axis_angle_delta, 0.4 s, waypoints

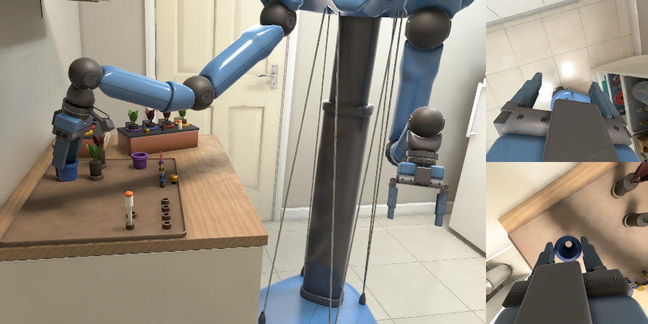R 654 -542 136, 9 -29 -95, -96 -29 0, 53. L 410 273 77, 37 7 -93, 17 -99 -1, 94. Base. Camera 1378 248 495, -87 -37 -33, -41 91 5

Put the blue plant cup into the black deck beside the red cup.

right position: -10.8 -8.4 5.7; rotation: -0.03 -0.03 -1.00 14.9; gripper: 4.9
left position: 0.0 0.0 0.0
base: 0.0 0.0 0.0
